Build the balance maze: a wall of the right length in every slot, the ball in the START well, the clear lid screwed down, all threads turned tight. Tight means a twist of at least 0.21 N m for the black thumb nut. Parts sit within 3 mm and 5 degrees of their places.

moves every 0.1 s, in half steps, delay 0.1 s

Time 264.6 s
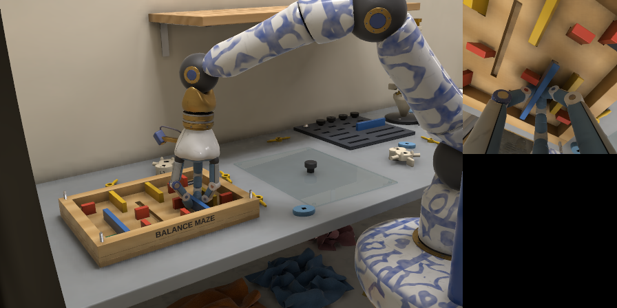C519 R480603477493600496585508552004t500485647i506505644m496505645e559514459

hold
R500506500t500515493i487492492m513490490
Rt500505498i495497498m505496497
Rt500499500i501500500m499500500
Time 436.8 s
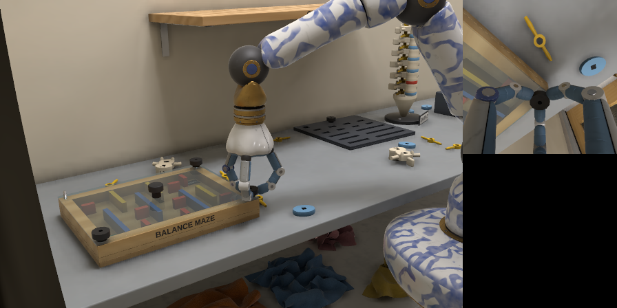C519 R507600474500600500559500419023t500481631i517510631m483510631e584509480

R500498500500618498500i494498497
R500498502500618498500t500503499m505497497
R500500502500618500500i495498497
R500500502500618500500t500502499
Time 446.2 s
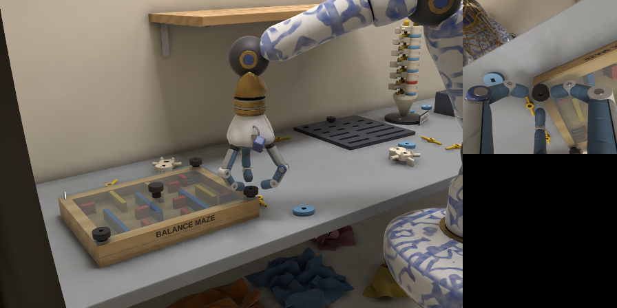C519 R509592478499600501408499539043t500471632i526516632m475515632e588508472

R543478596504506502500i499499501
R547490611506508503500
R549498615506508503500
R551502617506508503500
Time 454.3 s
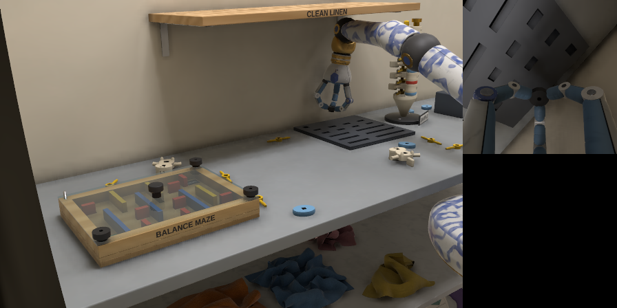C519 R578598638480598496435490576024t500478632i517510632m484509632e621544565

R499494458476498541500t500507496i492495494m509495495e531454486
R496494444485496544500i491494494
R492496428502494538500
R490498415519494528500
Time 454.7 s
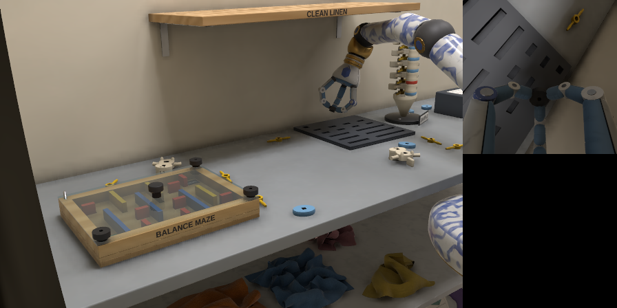C519 R576596625449584484439477575023t500478632i517510632m485509632e627529557

R483494399538488514500
R475488386554478500500
R469488385561464487500
R464490397560450479500
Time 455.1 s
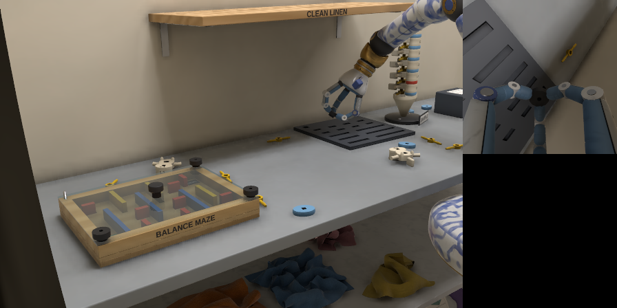C519 R571594605445583504432452555023t500478632i517509632m485509632e634508530

R458492412553440474500
R455494421549436470500
R454496427543432469500
R452496433539430469500
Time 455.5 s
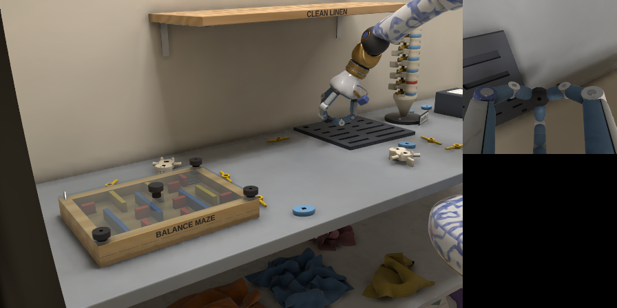C519 R562593587457589517410456498023t500478632i517509632m485509632e636503518

R452498435535428470500
R452498435531428470500
R453498437529426469500
R453498439527424469500
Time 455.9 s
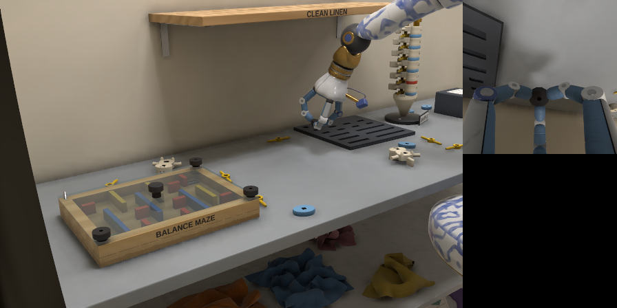C519 R552592572468593519421485441023t500478632i517509632m485509632e631504514

R453498439523424471500
R451496439521424471500
R451496439519424472500m508494495
R453496441517424474500e461516492
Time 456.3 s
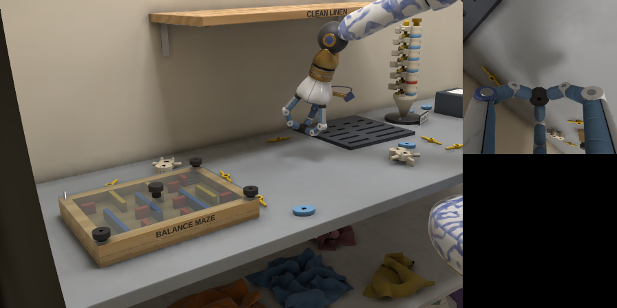C519 R541592559478595520468512406023t500478632i517509632m485509632e624506514

R458496446515428476500
R462498452514436478500
R467498459510446483500
R472498465508456485500
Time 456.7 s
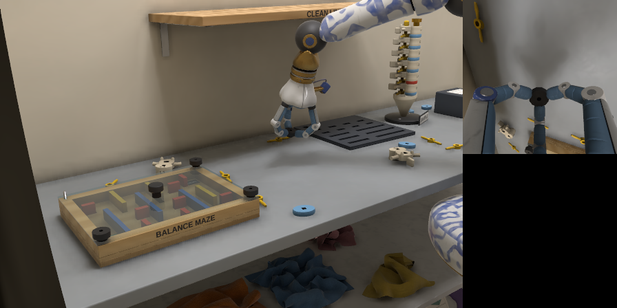C519 R532591548485597521522524405023t500478632i517510632m484508632e617510512

R481498478505472491500
R493500491502488498500
Rt500506496i494494496m506495497
Rt500505497i495495497m504496498
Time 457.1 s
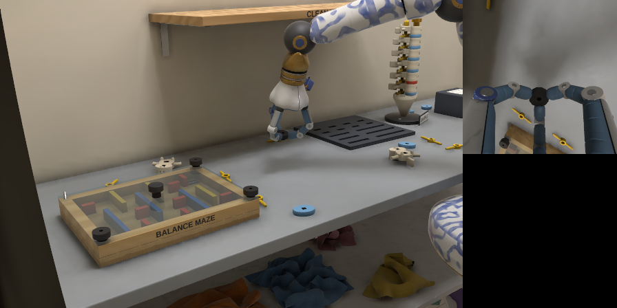C519 R529591544486597522540525412023t500478632i517509632m484508632e615511512

hold
B500501500
Rm505497497 B500504500
B500509500
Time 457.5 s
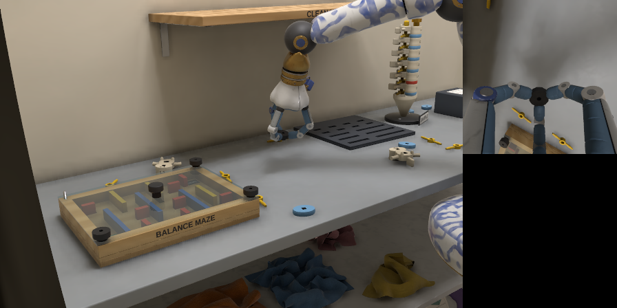C519 R529591543486597522540525412024t500478632i518509632m484508632e614511512

B500514500
B500518500
B500522500
B500526500
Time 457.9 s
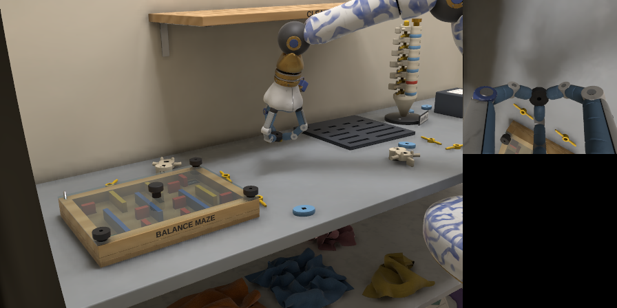C519 R523591540486597522540525412024t500478632i518509632m484508632e608511508

B500530501
B500533501
B500536500
B500540500
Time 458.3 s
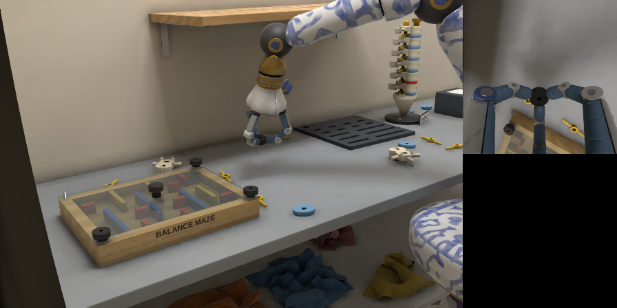C519 R512591532486597522540525412024t500478632i518509632m484508632e596511500

B500543500
B500545500
B500547500
B500549501
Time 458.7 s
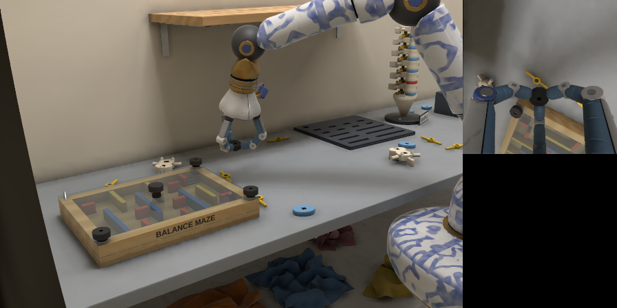C519 R495591522486597522540525412024t500478632i518509632m484508632e579511490

B500551501
B501552500
B501552500
B500552501
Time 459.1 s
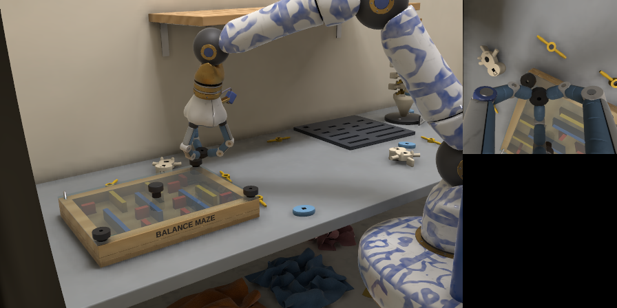C519 R476591510486597522540525412024t500478632i518509632m484508632e559511478

B500552501
B500551500
B500550500
B500549500
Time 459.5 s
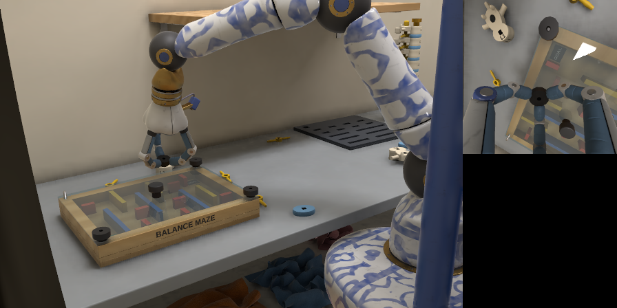C519 R457591498486597522540525412024t500478632i518509632m484508632e540511465

B500547500
B500545501
B500543501
B500540500
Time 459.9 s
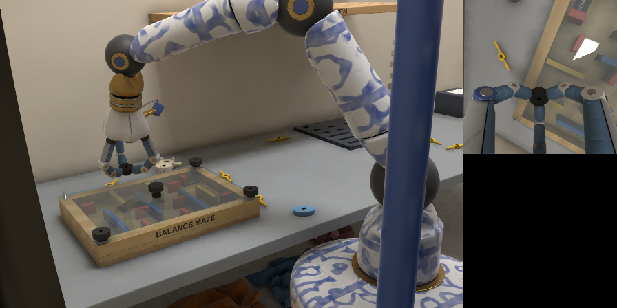C519 R439591487486597522540525412024t500478632i518509632m484508632e523511455

B500537500
B500533500
B500529500
B500526500
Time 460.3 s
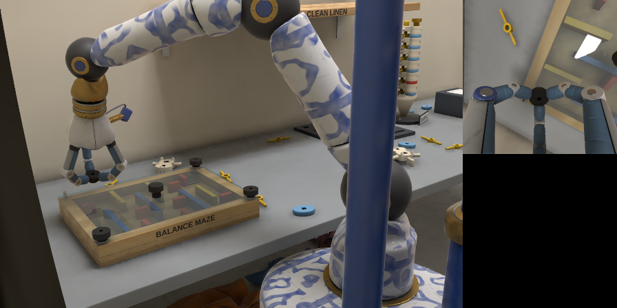C519 R425591478486597522540525412024t500478632i518509632m484508632e511511447

B500522500
B500517501
B500513501
B500509500
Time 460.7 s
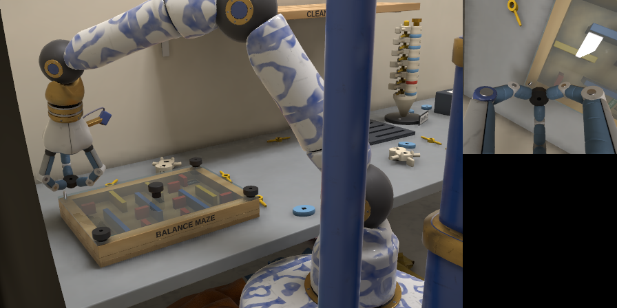C519 R418591473486597522540525412024t500478632i518509632m484508632e504511442

hold
hold
R495502513491500495500
R488506521483500490500
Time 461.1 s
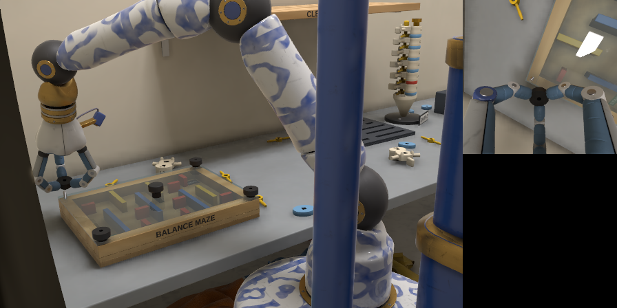C519 R417591473487597521540524412024t500478632i518509632m484508632e502512443

R485510528478500486500
R485508528478500486500t500506496i495496497m504496497
R487508526481500488500i495495497m505495497
R490506521485502492500m504496497
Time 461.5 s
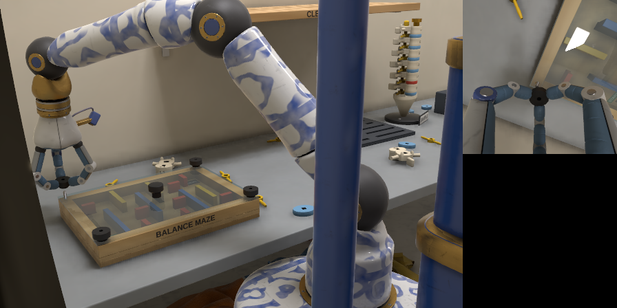C519 R414593478497600505542506409024t500478632i518509632m484508632e493521452

R495504511491500495500
hold
R500500500
hold
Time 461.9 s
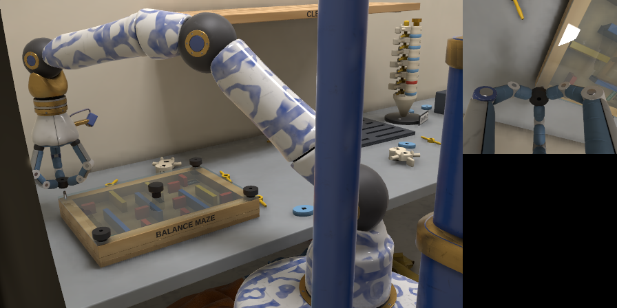C519 R413594480500600500542500409024t500478632i518509632m484508632e490524454

hold
hold
R506498497
R510496497
R508500497
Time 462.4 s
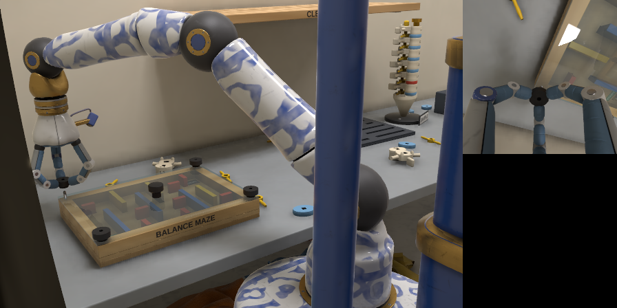C519 R415593480500600500542500409024t500478632i518509632m484508632e491523454

R500504496
R497506494
R497508494
R498508496
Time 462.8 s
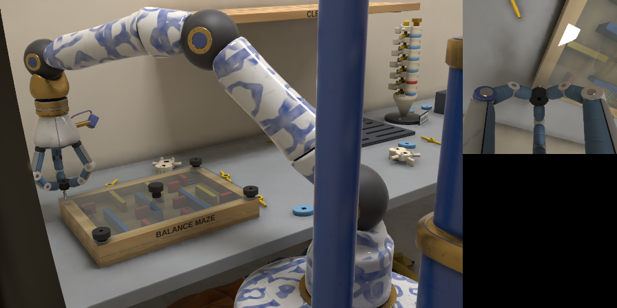C519 R414595479500600500542500409024t500478632i518509632m484508632e491523453

R498508498
R500506500
R502506502
Rt500507496i494495496m505496497
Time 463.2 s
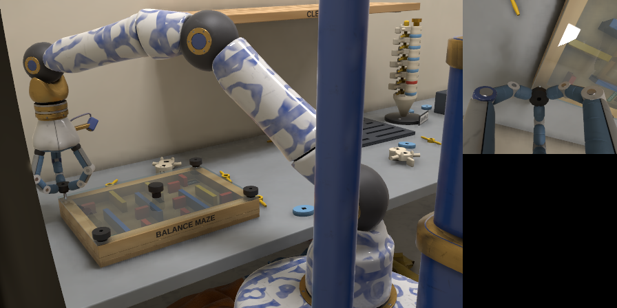C519 R414596479500600500542500409024t500478632i518509632m484508632e491523453

Rt500506496i495496497m504497498
hold
hold
R500502500500550500500t500504497i497496498m503497499
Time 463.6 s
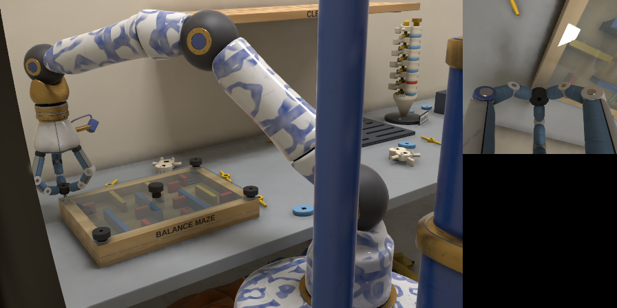C519 R414596479500600500542500409024t500478631i518509632m484508632e491523454

R498506500500600500500i498497498m502498499
R498506502500616500500t500503498i498497499
R498504502500616500500
R498502502500616500500t500504498
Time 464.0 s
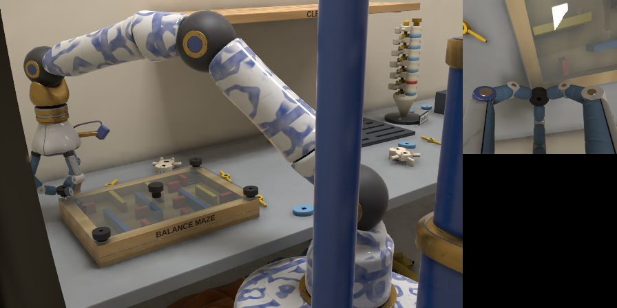C519 R414598479500600500462500407024t500478631i518509632m484509633e489523450

R500502502498616500500
R500502502498616500500e489504477
R500500500500616498500
R500500500500616498500
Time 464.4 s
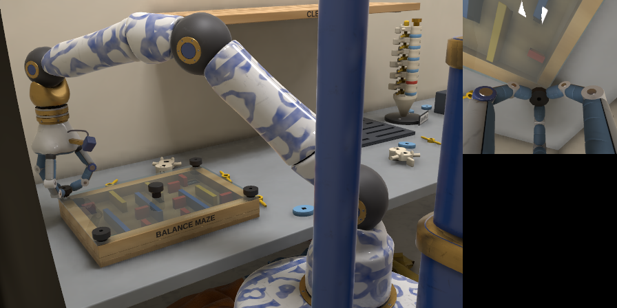C519 R414598480500600500402500482024t500478632i518508632m484508632e487524446

R500502500500616500500
R500502500500616500500
R500502500498616500500
R500502500498616500500
